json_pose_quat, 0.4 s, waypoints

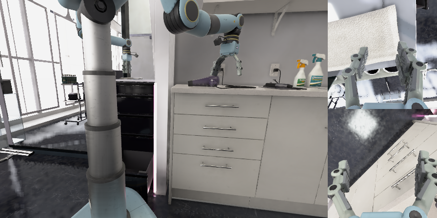R 498 -241 984, -9 0 -100, 0 100 0, 104. L 372 584 1014, 1 1 -100, -87 -49 -1, 51. Camera -159 -633 968, 59 78 -20, 80 -60 2
{"right": {"position": [0.498, -0.241, 0.984], "rotation": [0.044, 0.000, -0.999, -0.001], "gripper": 0.104}, "left": {"position": [0.372, 0.584, 1.014], "rotation": [0.004, -0.864, 0.503, -0.002], "gripper": 0.051}}

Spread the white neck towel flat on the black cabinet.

{"left": {"position": [0.387, 0.621, 1.014], "rotation": [0.014, -0.722, 0.691, -0.042]}}
